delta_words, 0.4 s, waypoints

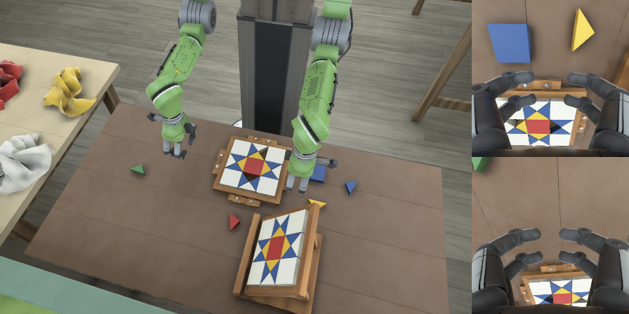R -209 851 587, 0 100 0, 36 0 93, 22, tips 19 -19 131, 18 19 130, -18 19 131, -18 -19 131. L 147 862 468, -1 100 0, -29 0 -96, 40, tips 18 28 131, 18 -28 131, -18 -28 131, -18 28 131. Base. Camera 914, -4 84 54, 100 4 0

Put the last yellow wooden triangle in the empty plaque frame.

R right 0 tipaway 0 open 1t500500500i500500500m500500500r500499500 L right 57 near 60 tipaway 0 open 1t500499500i500500500m500500500r500500500 B500500500
